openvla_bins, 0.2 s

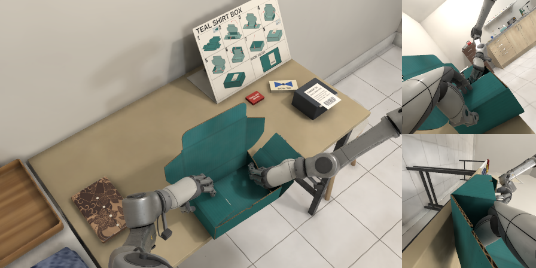R 179 123 1352, -54 -17 82, -78 45 -43, 0, tips 17 43 133, 26 57 135, 4 55 135, -12 55 131. L 1 196 1215, 36 35 86, -70 71 0, 56, tips 13 -15 134, 25 -87 136, 6 -86 135, -11 -87 131. Base. Camera 1148, 1 -64 -77

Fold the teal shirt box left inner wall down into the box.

128 128 128 128 128 128 0 128 128 128 128 128 128 128 128 128 128 128 128 130 129 134 120 125 141 138 128 128 128 128 128 128 128 128 128 128 128 128 128 128 128
